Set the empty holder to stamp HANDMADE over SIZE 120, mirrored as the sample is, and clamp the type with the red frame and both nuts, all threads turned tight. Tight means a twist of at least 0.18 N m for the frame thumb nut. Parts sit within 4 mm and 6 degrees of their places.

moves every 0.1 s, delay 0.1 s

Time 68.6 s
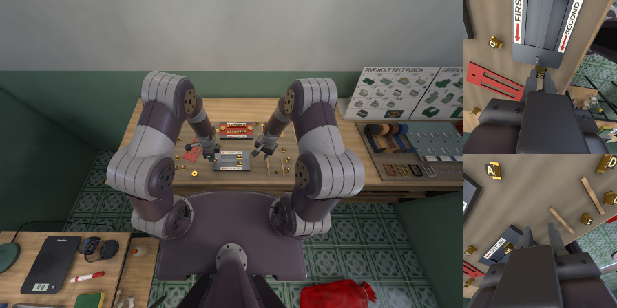C562 R544684344499600500588501453034e546562316 L478680340499600500501500400016e469558314 E500562

R566500494500444498500 L546499512
R560499495500450498500 L542499511
R547499496500461498500 L532500508
R531499497500474498500 L521501505501501499500
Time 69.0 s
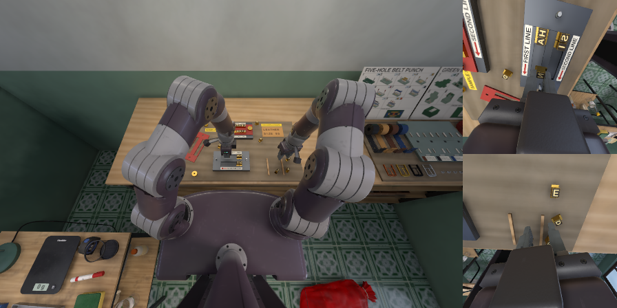C562 R571684342498600500595502531034e563562314 L497679345499600500500500400016e480562315 E500562

R516499498500485498500 L510502503
R506500499 L503502501
L500502500
hold
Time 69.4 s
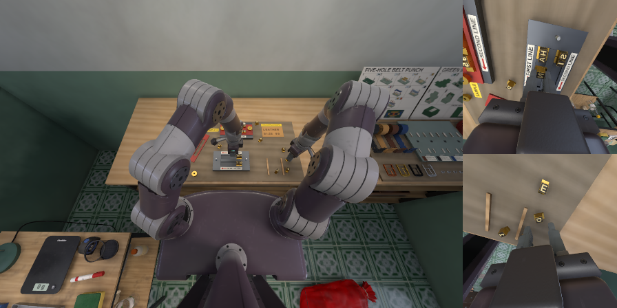C562 R580684341500600500584500554034e569563314 L503680346500600500499500400016e484564315 E500562

hold
hold
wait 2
R498499499 L498499499
L497499499
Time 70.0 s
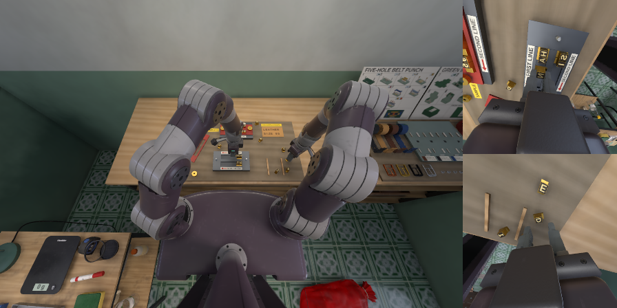C562 R580684341500600500584500554034e569563314 L503681346500600500499500400016e484564315 E500562

hold
L499499499
hold
R499500499 L499500499499500500500
R498504500 L499508498497500500500
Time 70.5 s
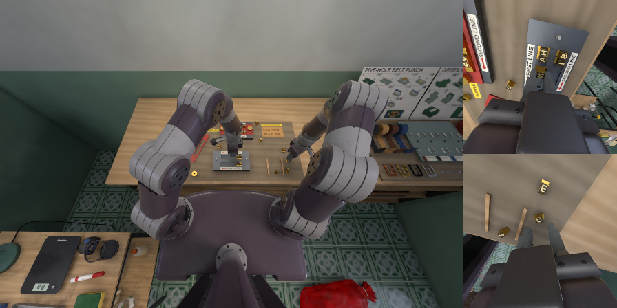C562 R580684341500600500584500554034e568563314 L503681346500600500499500400016e484564316 E500562

R498509501 L499516498496499499500
R499512501500499500500 L500517498497499499500
R499512500 L501512499498500500500
R499511499 L501506500
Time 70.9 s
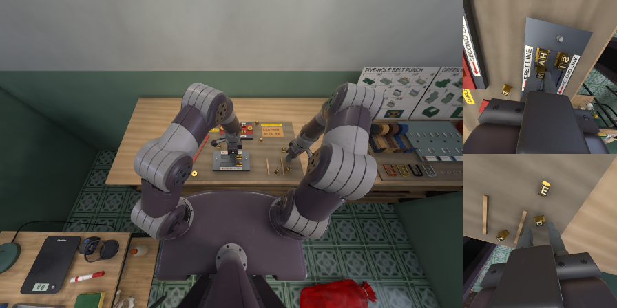C562 R580688342500600500584500554034e569566316 L503686346500600496500496400016e484569318 E500562

R499509499 L501503502
R500507500 L501504501503500500500
R500505500 L501503499504500500500
R499502499 L501501498504500499500
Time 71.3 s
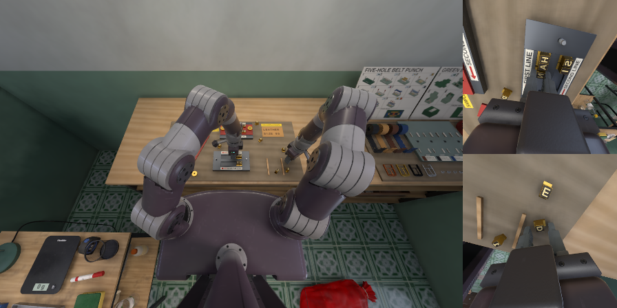C562 R580692342500600500584500555034e570570318 L503688347500600496500496400016e485571320 E500562

L500501498
R499499499 L499501498501500500500
hold
hold
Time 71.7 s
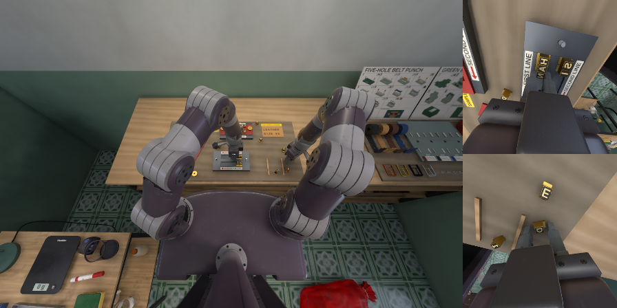C562 R580693342500600500584500555034e570571318 L504689347500600500500500400016e486571319 E500562

hold
R499499499500500500475 L499501499500500500513
hold
hold
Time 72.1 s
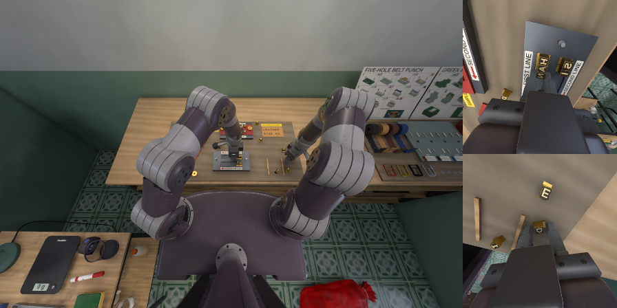C562 R580693342500600500584500555024e570571318 L504689346500600500500500400028e486571319 E500562

hold
R499492499 L499494499
R499479499 L499484499
R497471499500502500500 L495480500500498500506
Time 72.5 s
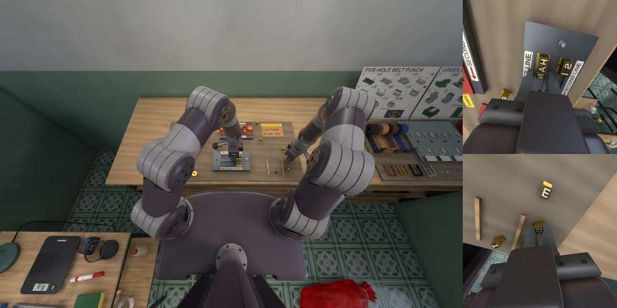C562 R580692341500600500584500555015e570570318 L504689346500600500500500400029e486570318 E500562

R494472499500504500500 L487484503500493500500
R482480500500513500500 L474491509500486500500
R463489502500527500500 L458496517500477500500
R445495504500540500500 L441499524500468500500
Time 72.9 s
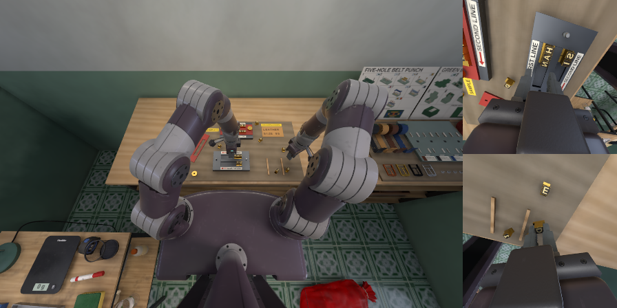C562 R576682342500600500588500547015e565561314 L498682349500600500510500401035e481565318 E500562

R431498504500551501500 L428499529500461500500
R422499502500557502500 L421499531500457500500
R420499502501559502500 L420500531500456501500
R421499503501559502500 L420500531500455501500
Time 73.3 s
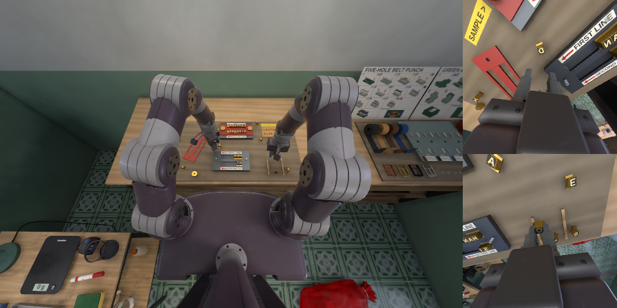C562 R550681343501600500598499479015e549560314 L471682360501600499559499420035e463566324 E500562

R422499503500559502500 L420500531500455501500
R423500502500558502500 L424499530501458502500
R426499503501555502500 L433499526501463502500
R439499502501545502500 L449500520500472501500
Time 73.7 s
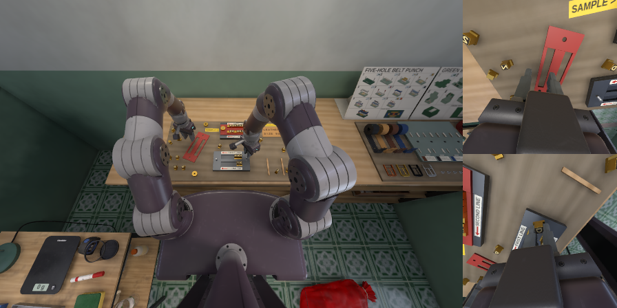C562 R515681345502600500540499408015e525562314 L435682375501600500597499477035e440574330 E500562

R458499501500532502500 L466501513500481501500
R477501500500518502500 L483502507501490502500
R492502500500508501500 L495502503501496502500
R499502500
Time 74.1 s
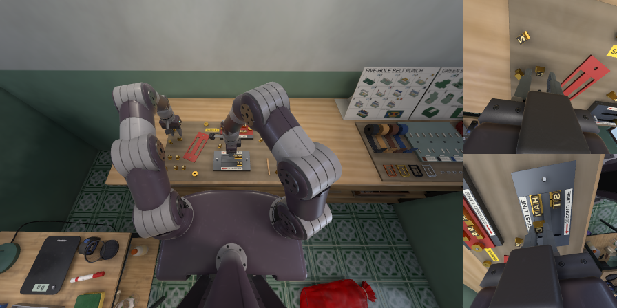C562 R499681345500600500500500400015e518565313 L423683380500600500600500501035e435578331 E500562

L501500499500500500500
hold
L500499499
hold
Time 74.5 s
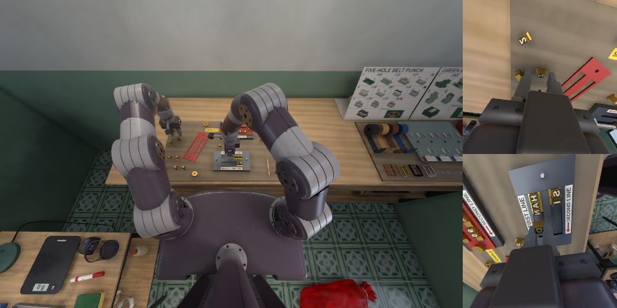C562 R499682346500600500499500400015e518565314 L422684380500600500600500502035e435578332 E500562

hold
hold
R503499499 L503498499
hold
hold
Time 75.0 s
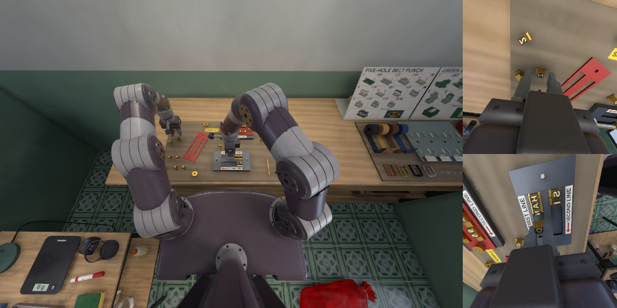C562 R499682346500600500499500400015e518565314 L423683380500600500600500502035e435578332 E500562

hold
R502509498498500500500 L503503500
R504517498496499500500 L505507500
R504517499496500500500 L505510500
